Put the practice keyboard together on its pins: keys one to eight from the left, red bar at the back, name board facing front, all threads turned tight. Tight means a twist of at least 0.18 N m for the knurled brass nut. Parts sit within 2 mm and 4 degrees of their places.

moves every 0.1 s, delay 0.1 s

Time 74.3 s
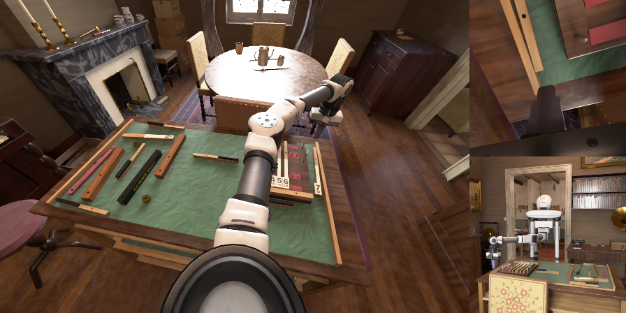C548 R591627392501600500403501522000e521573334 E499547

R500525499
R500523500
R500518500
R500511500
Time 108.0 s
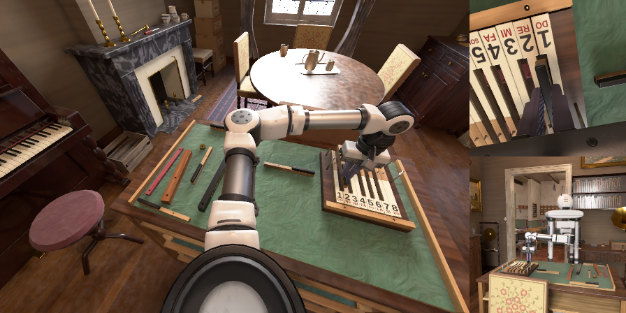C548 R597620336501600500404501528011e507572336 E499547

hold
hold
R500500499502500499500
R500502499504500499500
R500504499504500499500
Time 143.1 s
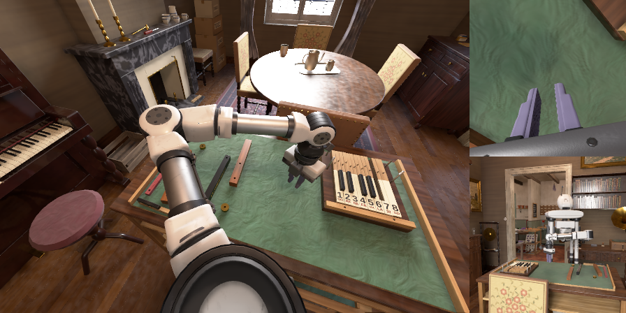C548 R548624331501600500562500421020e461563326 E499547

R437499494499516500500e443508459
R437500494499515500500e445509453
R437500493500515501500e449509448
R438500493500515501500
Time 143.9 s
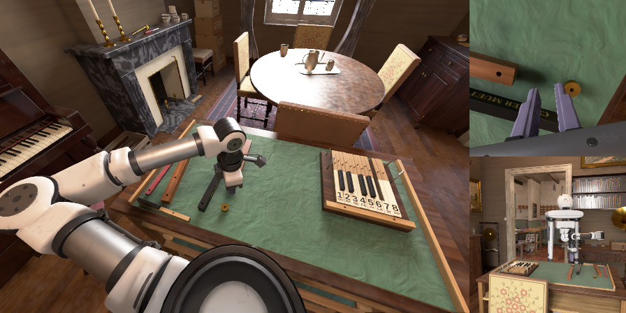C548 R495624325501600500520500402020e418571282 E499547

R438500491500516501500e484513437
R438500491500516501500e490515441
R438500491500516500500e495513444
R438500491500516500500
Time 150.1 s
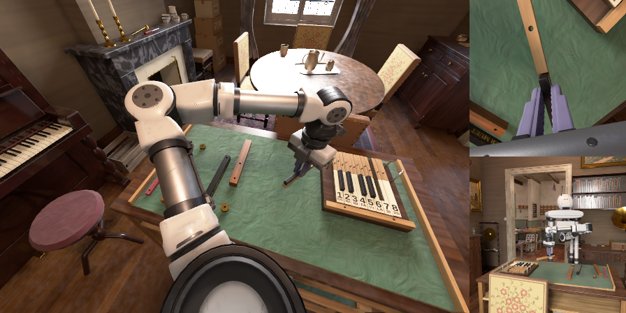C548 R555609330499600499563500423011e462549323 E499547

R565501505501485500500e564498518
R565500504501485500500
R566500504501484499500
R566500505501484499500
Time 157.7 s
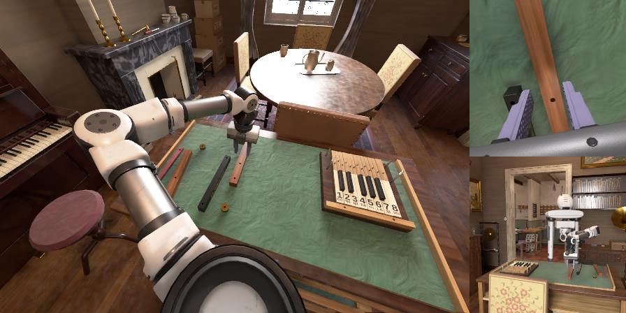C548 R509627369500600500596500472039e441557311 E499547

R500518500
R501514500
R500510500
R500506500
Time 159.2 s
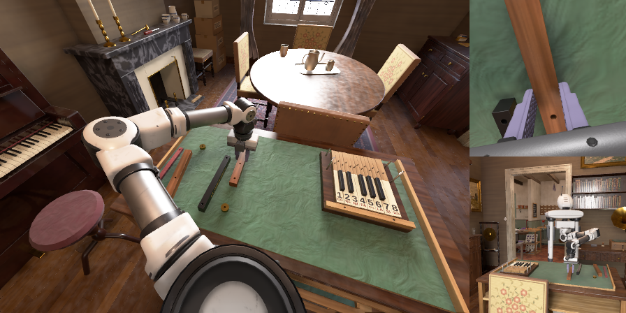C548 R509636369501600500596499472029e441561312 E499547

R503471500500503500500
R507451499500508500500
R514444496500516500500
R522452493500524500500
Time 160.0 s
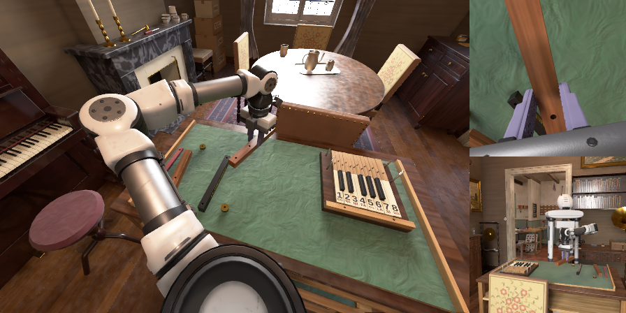C548 R522609366500600500572500430029e448551314 E499547

R533500491500537500500
R533500491500537500500
R533500491500537500500
R533500490500536499500
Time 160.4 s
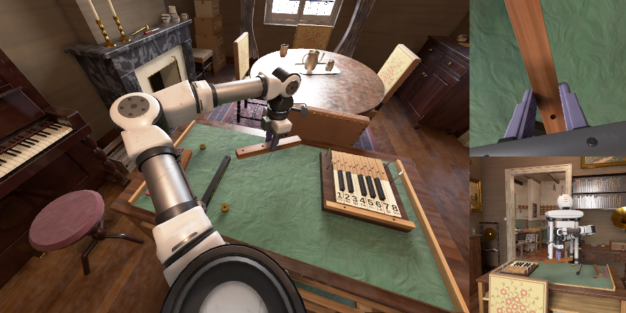C548 R536609362500600500525500403029e456553320 E499547

R533500490500536499500
R533500491500537500500
R534500491500537500500
R533499491500537500500
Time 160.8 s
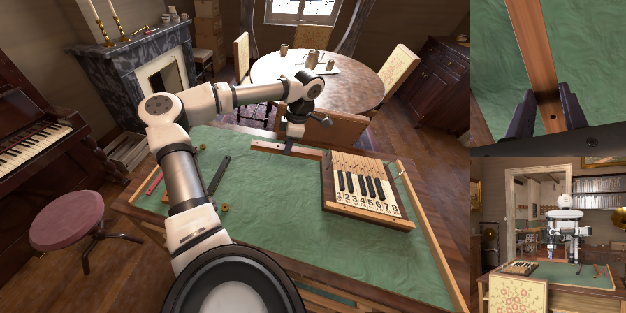C548 R550610358500600500471500404029e465556326 E499547

R533499491500536500500
R533499491500536500500
R533500490500537500500
R533500490500537499500
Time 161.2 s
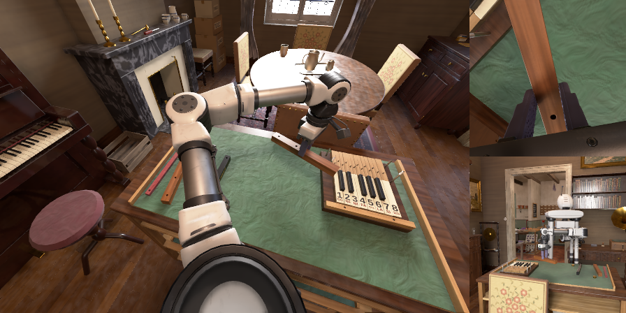C548 R564609354500600500426500433029e477559331 E499547

R533500491500537499500
R533499491500537500500
R532500491500535500500
R530500491500533500500
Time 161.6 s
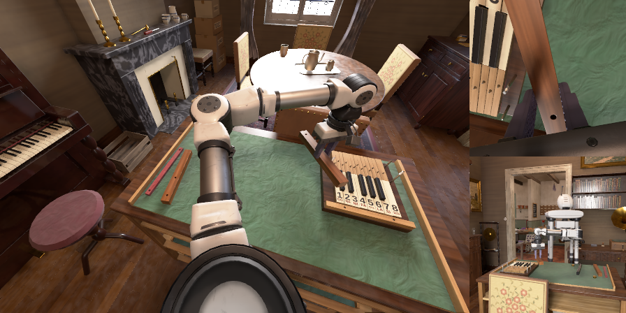C548 R578609350500600500402500483029e490561334 E499547

R525500493500528500500
R518499495500520499500
R510500497500512499500
R504501499
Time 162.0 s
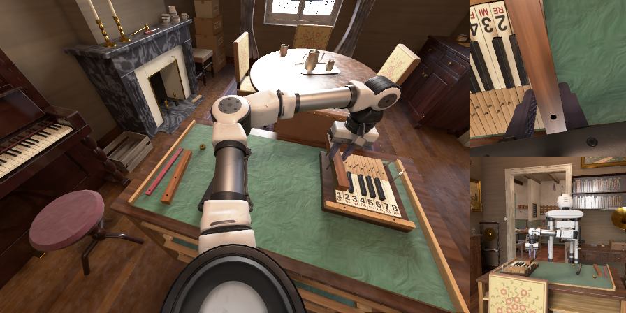C548 R589610347501600500403501523029e500562335 E499547

hold
R500500500500500500500
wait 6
R499501500
R499502500500501501500
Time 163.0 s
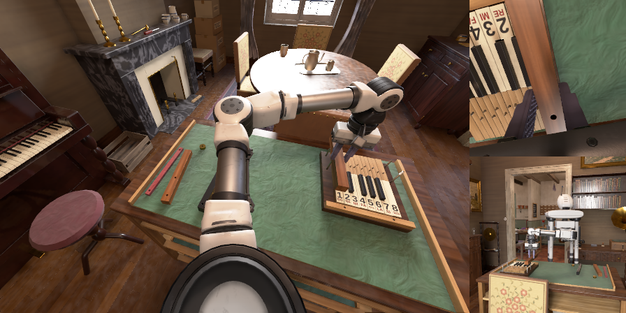C548 R590610346501600500404501528029e501563335 E499547

R500504500
R501507500
R500511500
R500514500
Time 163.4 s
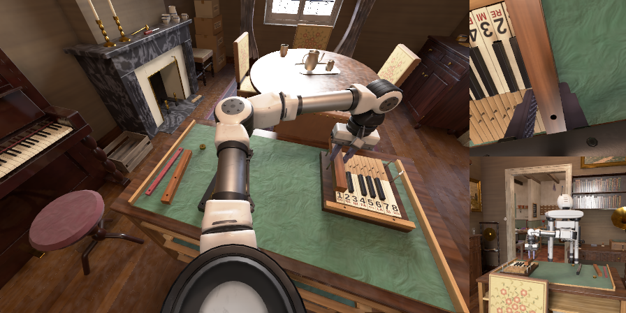C548 R590612347500600500404500529029e501564335 E499547

R500515500
R500515500
R500517500
R500519500
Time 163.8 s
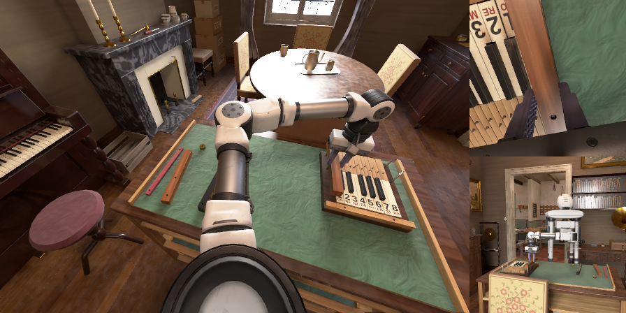C548 R590618347500600500404500529029e501567336 E499547

R500520500
R500519499
R499514499
R499509500
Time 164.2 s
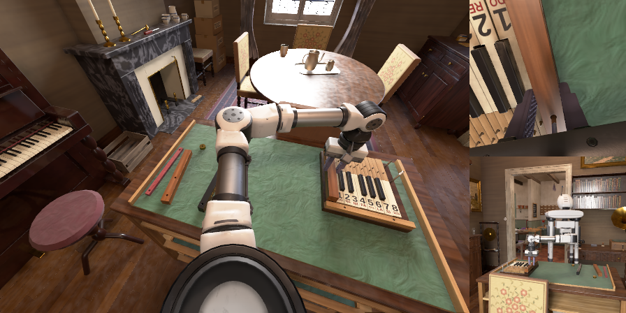C548 R590627347500600500404500528029e500571336 E499547

hold
R500501500
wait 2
R500500500500500500510
R500500500500500500506
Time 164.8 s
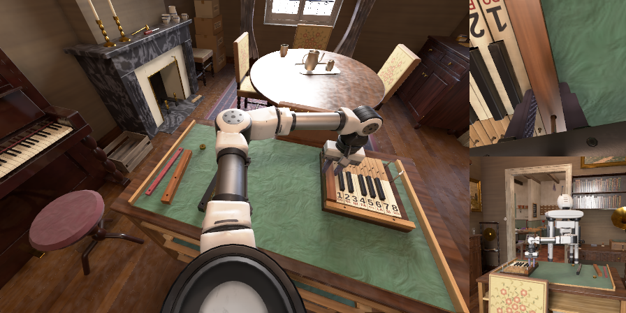C548 R590629347500600500404500528029e500572336 E499547

hold
hold
hold
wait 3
R500495500
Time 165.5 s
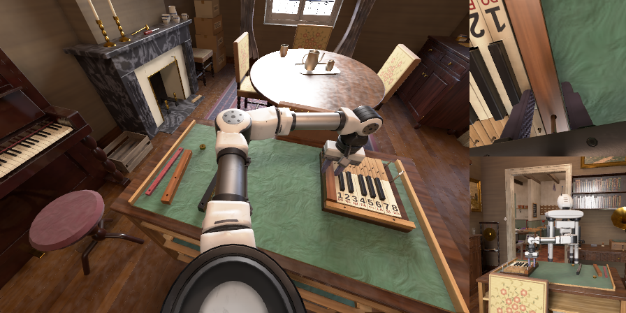C548 R590629347500600500404500528035e500572336 E499547

R500489500
R499488500e500499500
R496492500500498500510e497500500
R488496500500492500500
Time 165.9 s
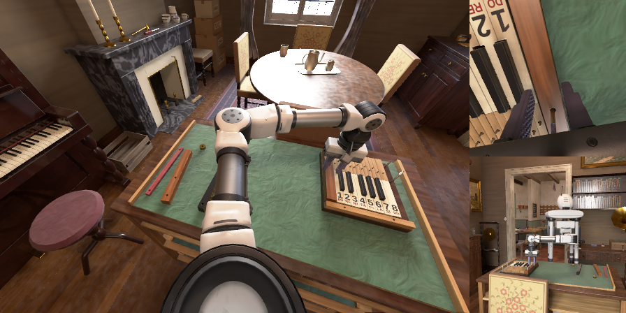C548 R590625347500600500404500528035e500571336 E499547

R478498501500485500500
R465499501500477500500
R454500502500470500500
R447500502500466500500
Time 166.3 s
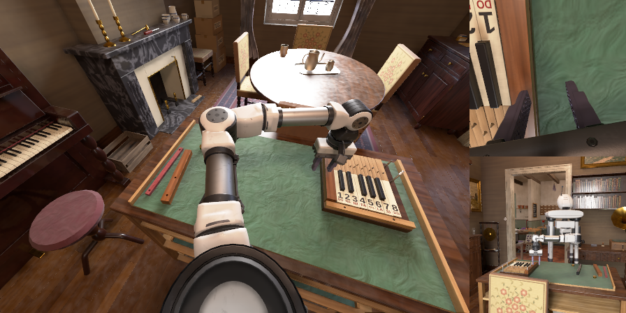C548 R578624347500600500400500502045e491570336 E499547

R445500501500464500500
R445500501500463500500
R445500502499463500500
R444500502499464500500
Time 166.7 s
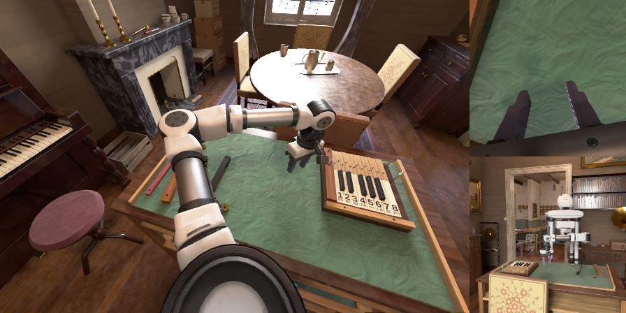C548 R555625348501600501413501450045e469568330 E499547

R444500502500464500500
R445500502500464501500
R445500502499463501500e458500469
R445500502499463500500
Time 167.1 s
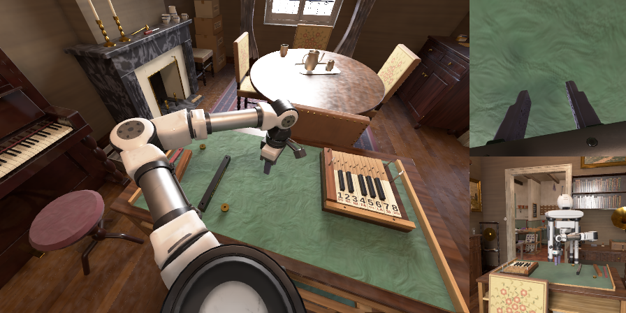C548 R531624349500600501451501413045e448567319 E499547

R445500501500464500500
R444499502500464501500
R445500502500464501500
R445500502500464500500
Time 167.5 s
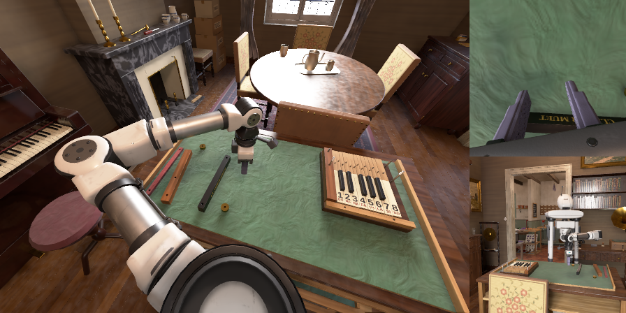C548 R507624349500600501504501400045e432566303 E499547

R445500502500464500500
R444500502500464500500
R444500502500464501500
R444500502500464501500
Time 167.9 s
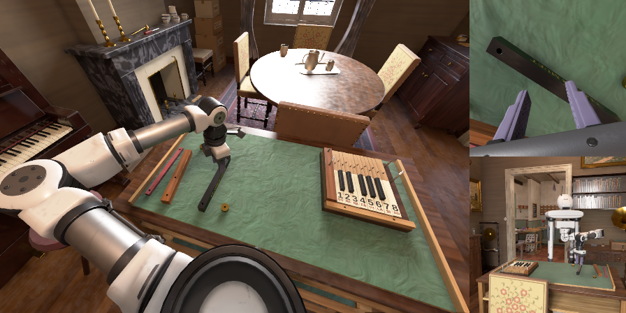C548 R483624350500600501554500416045e421565287 E499547

R445500502500464500500
R445500502500464500500e490501472
R447500502500465501500e492502476
R455501501500470501500e495500482
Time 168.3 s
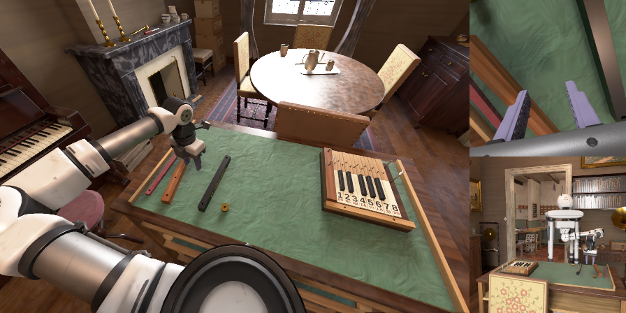C548 R459624351500600500590500456045e416564273 E499547

R464501501500477501500
R477500501500485500500
R488500501500492500500
R496501500
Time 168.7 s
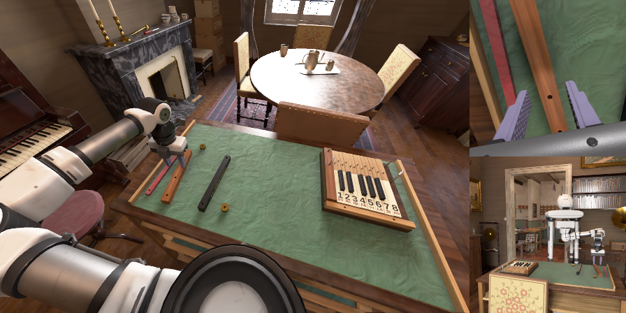C548 R446624351500600500599500486045e414564267 E499547

hold
hold
hold
R501502502500500500493
R501504503
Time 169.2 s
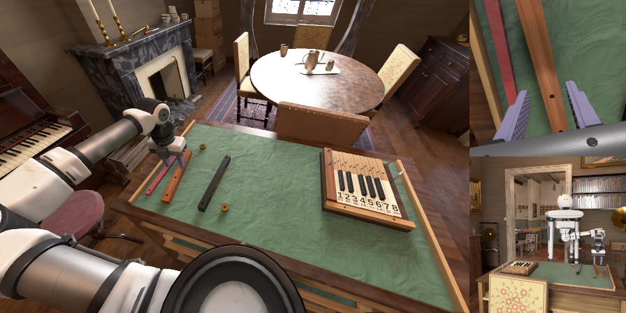C548 R445625351500600500599500486045e414564266 E499547

R501508502
R500511501
R500514500
R500514500
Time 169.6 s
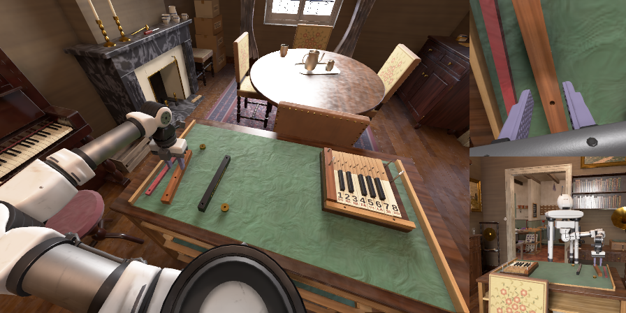C548 R445629352500600500599500487038e414566267 E499547

R500512500
R500510500
R500509500
R500506500
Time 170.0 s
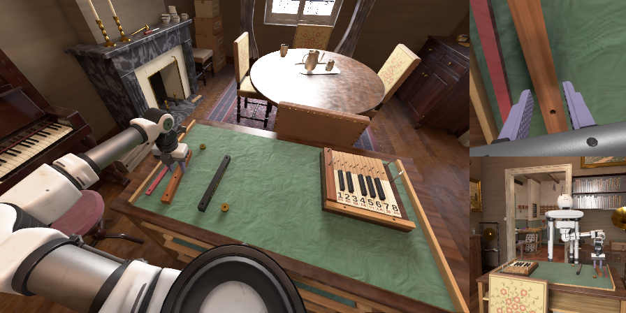C548 R445634352500600500599500487038e414568268 E499547

R500504500
R500502500
R500501500
hold
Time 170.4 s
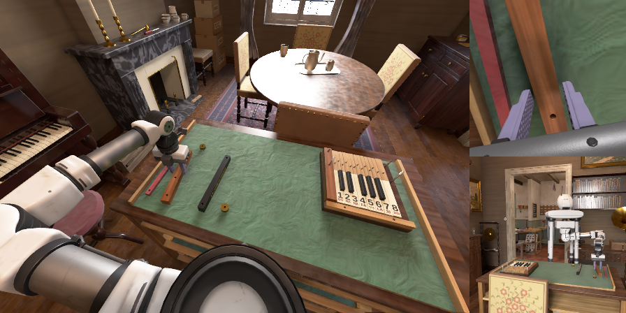C548 R446635352500600500599500487038e414569268 E499547

hold
R500500500500500500462
hold
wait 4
R500496500
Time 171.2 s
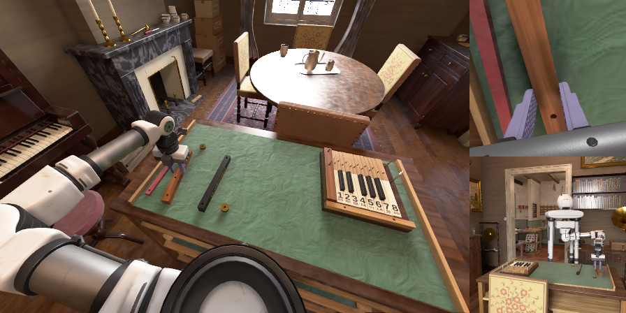C548 R446635352500600500599500487029e414569268 E499547

R500488500
R505472500500503500500
R513451499500507500500
R527444497500513500500
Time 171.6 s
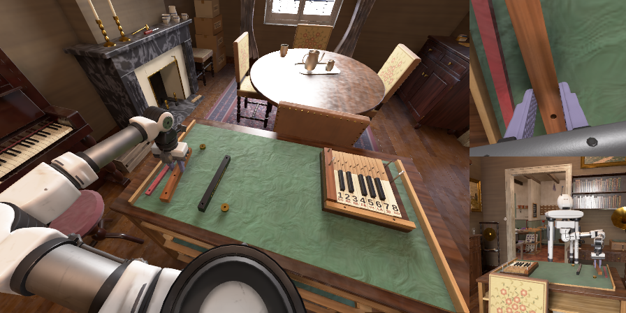C548 R446630352500600500599500485029e414566268 E499547

R542451496500519500500
R553468495500525500500
R559485494499528500500
R562496493499530500500
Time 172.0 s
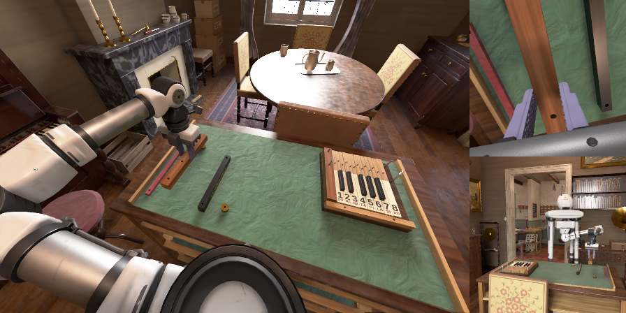C548 R463610350499600501591501459029e417556272 E499547

R563500493500530499500
R563500493500530499500
R563500493500530499500
R563500493500530500500
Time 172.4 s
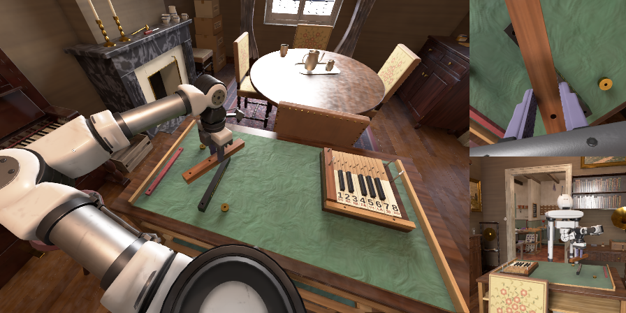C548 R489609347500600500565501424029e423556286 E499547

R562500493500529500500
R562500493500529500500e533503543
R563500493500530499500
R563500493500530499500
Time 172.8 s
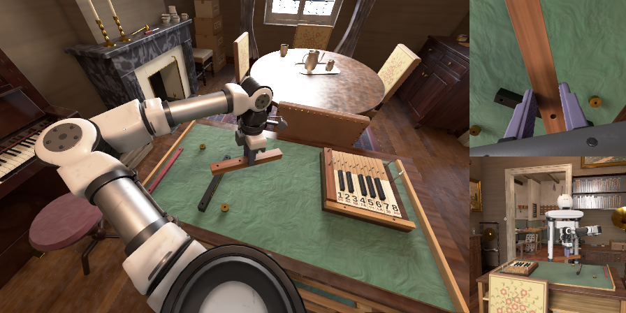C548 R516609344499600501526501403029e436556304 E499547

R562499494500530499500
R562500493500530500500
R563500493500530500500
R563500493500530499500
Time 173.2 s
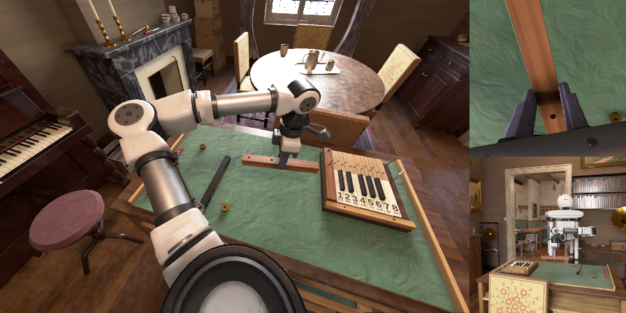C548 R543609341500600500481500402029e455557321 E499547

R563500493500529499500
R562500493500529500500
R562500494501530500500
R563499494501530499500
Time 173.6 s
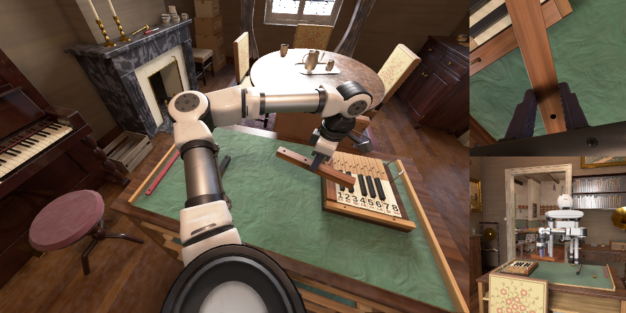C548 R570609338500600500440500420029e481558332 E499547

R563499493500530499500
R562500493500530499500
R562500494500530499500
R563500494500529500500
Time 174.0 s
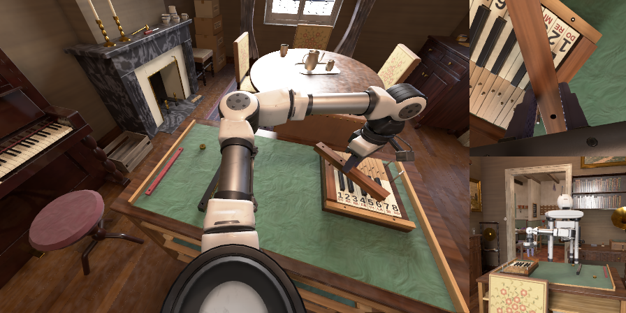C548 R597609335500600500411500454029e507560334 E499547

R563500494501529500500
R562500494501529499500
R559499495500529499500
R552499496500525499500
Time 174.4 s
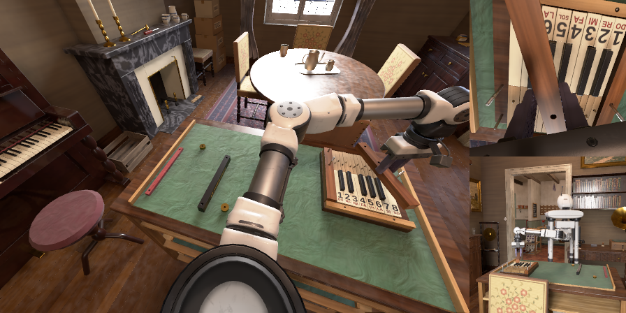C548 R624609332500600499400500496029e534562328 E499547

R540499497501519499500
R526500499501512499500
R513500501501506499500
R504501501
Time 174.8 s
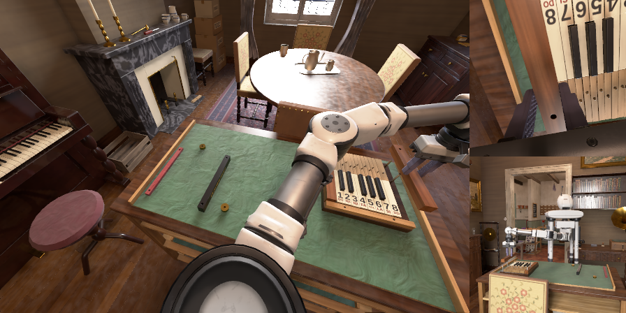C548 R642609330501600499403501526029e553563319 E499547

R500500501500500500500
hold
hold
R500500500
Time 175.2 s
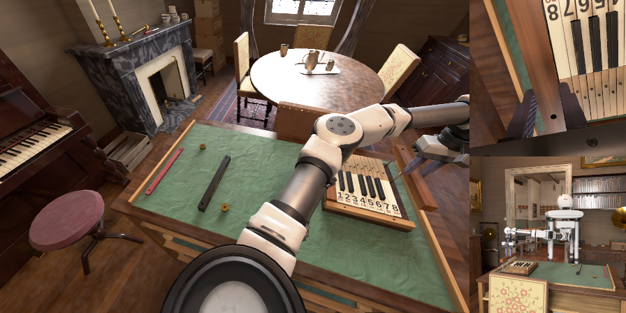C548 R643609330501600499404501528029e554563318 E499547

hold
R500501499500501501500
R500503499
R500506499
R499509500
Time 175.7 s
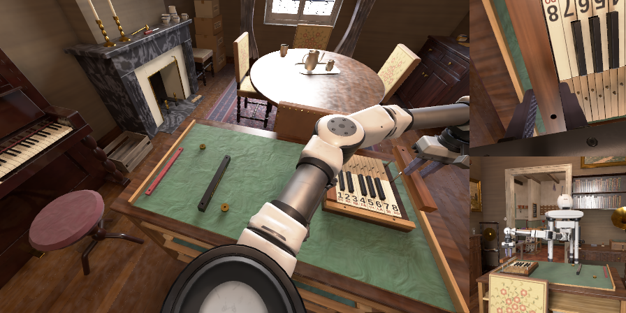C548 R643610330500600499404500529029e554564317 E499547

R499512500
R500515500
R500515500
R500516500
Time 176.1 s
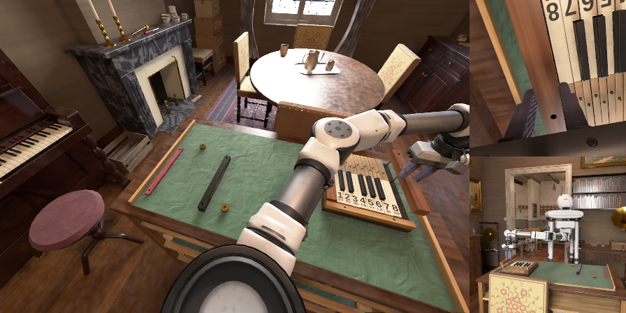C548 R643616330500600499404500528029e554566318 E499547

R500518500
R500520500
R499520500
R499517500
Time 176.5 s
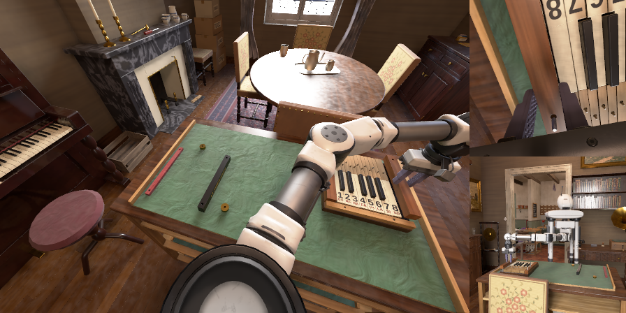C548 R643624330500600499404500528029e554570319 E499547

R500513500
R500507499
hold
hold
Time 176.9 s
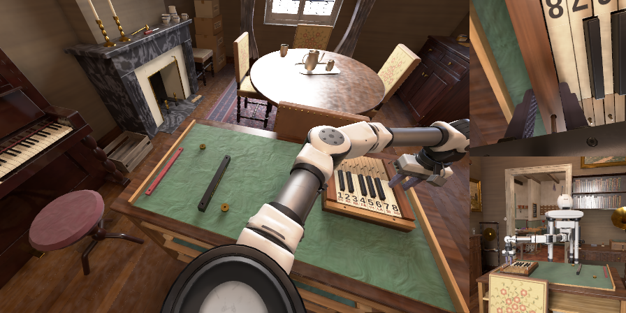C548 R643629330500600499404500528029e553573320 E499547

R500501500500500500510
R500501500500500500506
hold
hold
hold
